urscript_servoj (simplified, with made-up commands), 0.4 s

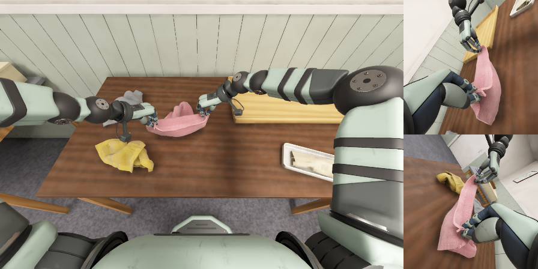R joints 119 19 41 83 -3 -36 -88, 551 -8 161, 11 17 -98, -2 99 17, 0, tips 11 31 105, 18 43 106, 2 43 106, -11 38 102. L joints 155 26 -2 124 -17 -2 -59, 482 182 186, 15 -8 -99, -71 69 -16, 0, tips 14 -32 105, 18 -43 106, 2 -41 105, -11 -38 102. Torso joints 701. Base. Head 0 55. Camera 127 0 623, 57 0 -82, 0 -100 0
right: servoj([2.0684, 0.3348, 0.7094, 1.4465, -0.0563, -0.6280, -1.5283])
right: rq_move(255)
right: set_thumb([0.011, 0.031, 0.105])
right: set_index([0.018, 0.043, 0.106])
right: set_middle([0.002, 0.043, 0.106])
right: set_ring([-0.011, 0.038, 0.102])
left: servoj([2.7093, 0.4506, -0.0339, 2.1605, -0.2901, -0.0381, -1.0274])
left: rq_move(255)
left: set_thumb([0.014, -0.032, 0.105])
left: set_index([0.018, -0.043, 0.106])
left: set_middle([0.002, -0.041, 0.105])
left: set_ring([-0.011, -0.038, 0.102])
set_torso([0.701])
set_base([0.000, 0.000, 0.0000])
set_head([0.0008, 0.9614])

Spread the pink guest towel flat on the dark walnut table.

right: servoj([2.1647, 0.4959, 0.7115, 1.5732, -0.0764, -0.4861, -1.4888])
right: set_thumb([0.017, 0.068, 0.084])
right: set_index([0.015, 0.021, 0.094])
right: set_middle([0.004, 0.031, 0.099])
left: servoj([2.6157, 0.4848, 0.0440, 1.9591, -0.4095, -0.1508, -1.1337])
left: set_thumb([0.018, -0.066, 0.085])
left: set_index([0.015, -0.020, 0.093])
left: set_middle([0.005, -0.031, 0.099])
left: set_ring([-0.011, -0.039, 0.103])
set_base([0.000, 0.000, 0.0002])
